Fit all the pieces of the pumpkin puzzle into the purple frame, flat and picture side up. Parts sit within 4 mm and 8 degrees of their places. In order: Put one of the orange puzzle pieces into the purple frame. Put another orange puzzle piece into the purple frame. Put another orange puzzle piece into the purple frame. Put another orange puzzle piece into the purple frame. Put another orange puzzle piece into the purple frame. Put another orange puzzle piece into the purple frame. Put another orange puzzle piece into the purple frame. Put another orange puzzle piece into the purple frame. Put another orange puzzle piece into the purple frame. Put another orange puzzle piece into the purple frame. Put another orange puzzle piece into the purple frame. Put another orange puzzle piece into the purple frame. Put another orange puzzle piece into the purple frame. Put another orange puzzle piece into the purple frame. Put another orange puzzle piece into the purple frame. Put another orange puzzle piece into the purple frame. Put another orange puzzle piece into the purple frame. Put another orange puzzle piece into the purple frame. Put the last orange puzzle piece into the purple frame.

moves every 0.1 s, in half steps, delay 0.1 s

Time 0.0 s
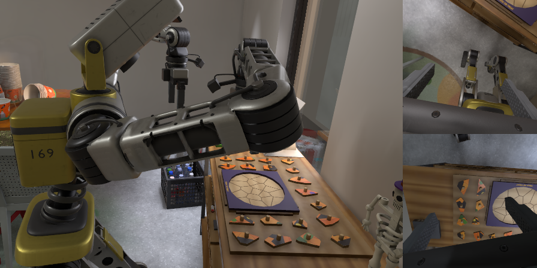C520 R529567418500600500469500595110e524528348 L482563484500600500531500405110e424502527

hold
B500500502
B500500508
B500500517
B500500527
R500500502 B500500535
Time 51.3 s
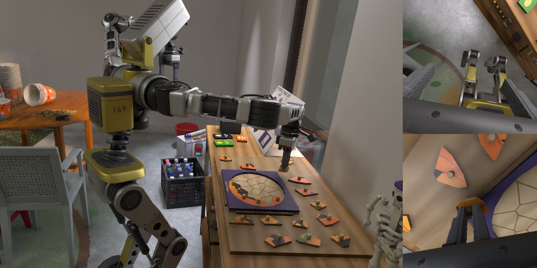C520 R585621498501600500459500409011e544553440 L465563593500600500561500421110e396502615

R432500428500398502500
R432502428500400500500
R432502428500400500500
R432500428498398500500
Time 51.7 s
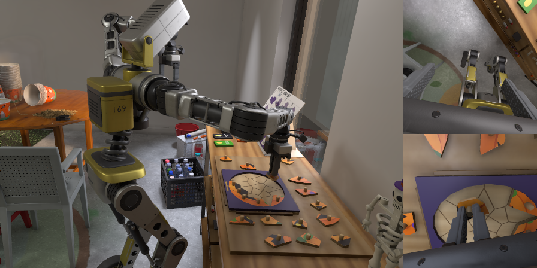C520 R570621482500600501532500405011e531555423 L465563593500600500561500421110e396502615

R432500428498398500500e412516441
R441502435500412502500e416518452
R455504451500434502500e436514469
R474504472500458500500
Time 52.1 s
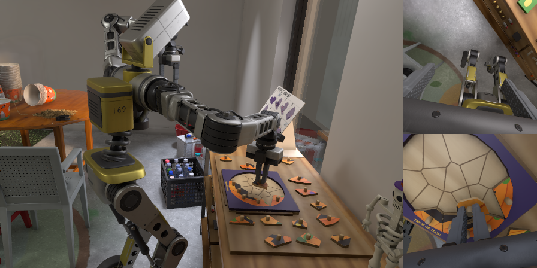C520 R556621467500600500586500449011e513558410 L465563593500600500561500420110e396502615

R488502488
R498500498500496502500
hold
hold
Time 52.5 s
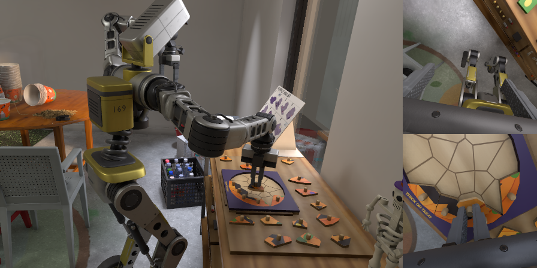C520 R553621463500600501594500466011e508559407 L465563593500600500561500421110e396501615

R500516500
R500530500
R500528500
R500520500
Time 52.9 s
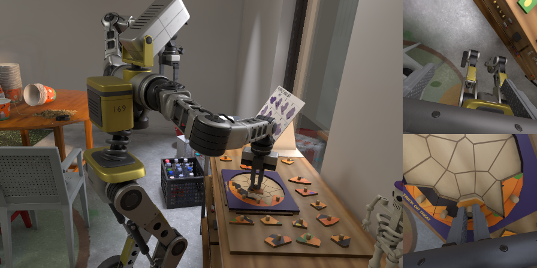C520 R552625464499600500594501466011e508558408 L465563593500600500561500421110e396501615

R500516500
R500514500
R496510499
R494508497
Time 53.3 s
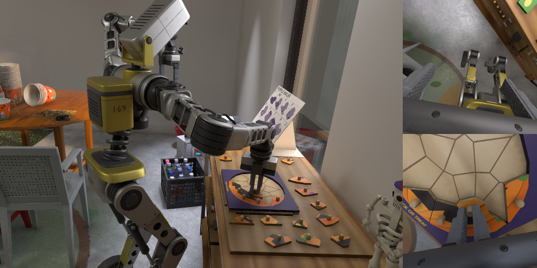C520 R552628463499600500594501466011e509558408 L465563593500600500561500421110e396501615

R496506497
R498502500
hold
hold
R500502500500500500510
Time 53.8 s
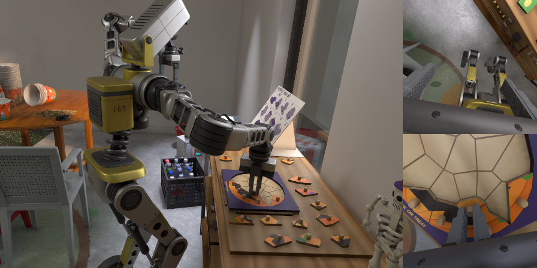C520 R552629463500600500594500466011e509558408 L465563593500600500561500421110e396501615

R500502500500500500507
R500496500
R500474500
R499454496
